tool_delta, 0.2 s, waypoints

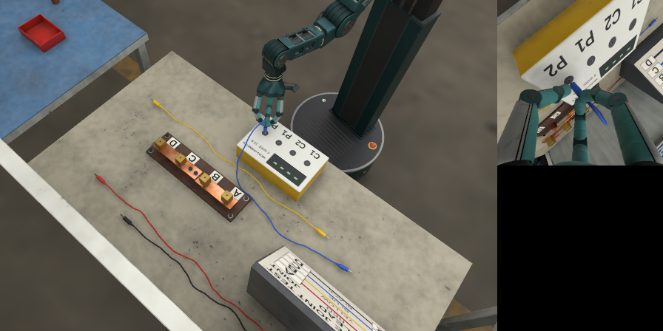R 101 1093 731, -10 75 -65, -15 -66 -74, 12, tips 0 -25 152, 8 5 149, -7 4 149. Base. Camera 1228, 3 89 46, 100 -4 0

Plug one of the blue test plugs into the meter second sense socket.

R500495506500500500488t500500500i490494493m512493492 B500500500
